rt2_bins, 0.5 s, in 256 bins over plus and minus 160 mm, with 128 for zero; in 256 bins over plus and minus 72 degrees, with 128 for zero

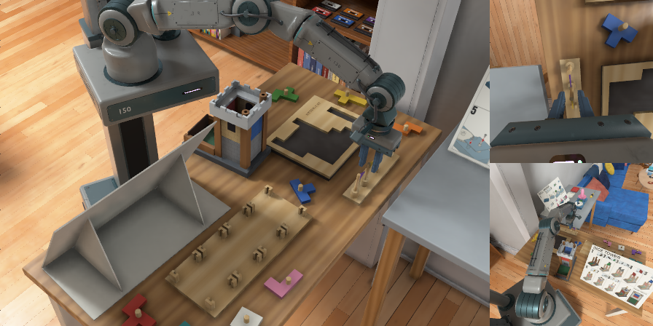R 630 417 84, 1 0 -100, -90 -43 -1, 24. Base. Camera 1383 -311 1079, -63 32 -71, 44 90 1

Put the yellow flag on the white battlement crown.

0 128 128 139 128 128 128 255 128 128 128
